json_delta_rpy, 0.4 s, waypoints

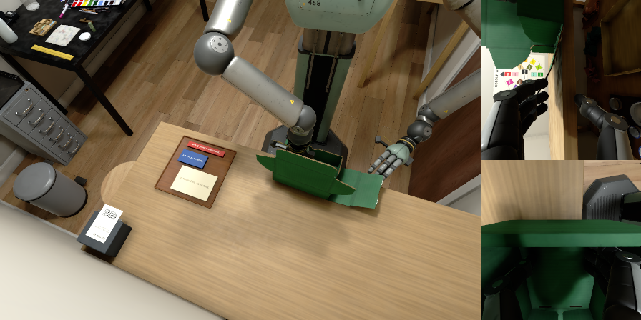R 436 -15 840, -1 0 -100, -100 7 1, 77, tips 0 -48 145, 23 46 146, 0 46 146, -23 45 146. L 399 268 829, 83 -52 -19, -16 10 -98, 41, tips 0 31 145, 23 -29 146, 0 -28 146, -23 -29 146. Base. Camera 915 12 1774, -43 -22 -88, -29 95 -9

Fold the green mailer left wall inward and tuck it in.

{"right": {"position": {"x": -1.3, "y": -3.4, "z": -11.2}, "rotation": {"roll": -0.6, "pitch": -0.4, "yaw": 0.5}, "grip": 0.60, "thumb": {"thumb_x": 0.0, "thumb_y": -0.2, "thumb_z": 0.2}, "index": {"index_x": 0.0, "index_y": 0.4, "index_z": 0.7}, "middle": {"middle_x": 0.0, "middle_y": 0.1, "middle_z": 0.8}, "ring": {"ring_x": 0.0, "ring_y": 1.4, "ring_z": 0.9}}, "left": {"position": {"x": 8.1, "y": -24.4, "z": 50.9}, "rotation": {"roll": 2.2, "pitch": 3.5, "yaw": -14.8}, "grip": 0.34, "thumb": {"thumb_x": 0.0, "thumb_y": 0.1, "thumb_z": -0.1}, "index": {"index_x": 0.0, "index_y": 0.2, "index_z": 0.0}, "middle": {"middle_x": 0.0, "middle_y": -2.1, "middle_z": 0.7}, "ring": {"ring_x": 0.0, "ring_y": -0.5, "ring_z": 0.1}}}
